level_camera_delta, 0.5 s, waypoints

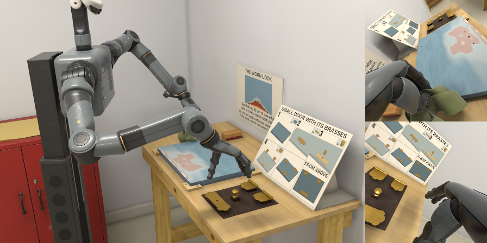R 117 607 1209, 0 100 0, 98 0 21, 96, tips 17 -13 122, 29 106 123, 6 107 125, -18 107 121. L 4 697 1945, -3 100 -2, -67 0 74, 0, tips 16 -44 120, 25 -59 125, 6 -57 125, -13 -51 121. Camera 803, -2 33 94, 100 5 0

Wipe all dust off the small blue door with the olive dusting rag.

R500500499t500500500r500500500 L499539392496501504500t506472484i498524489m500512494r500500500
